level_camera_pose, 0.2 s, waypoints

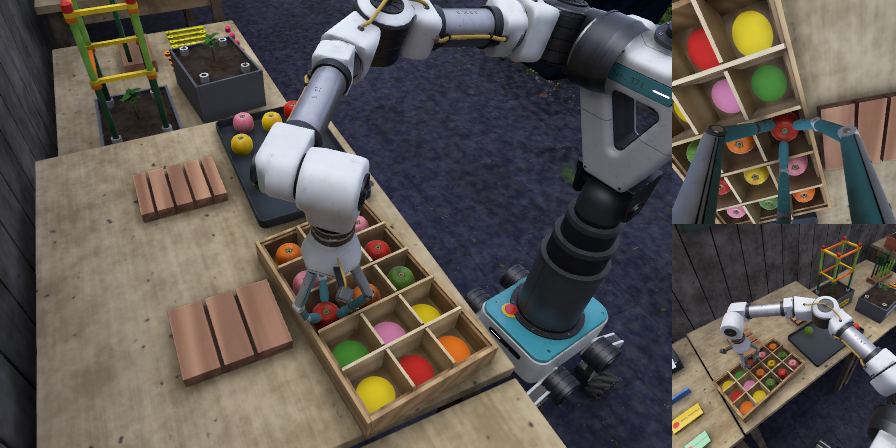R -10 678 471, -4 100 8, -95 -6 29, 31, tips 0 -22 200, 19 11 199, -19 10 199. Base. Camera 736, 0 71 70, 100 -1 0
R497669368496600508405494529031t500500500i500500500m500500500 B500500500

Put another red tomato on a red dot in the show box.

R498670369496600508405494529031
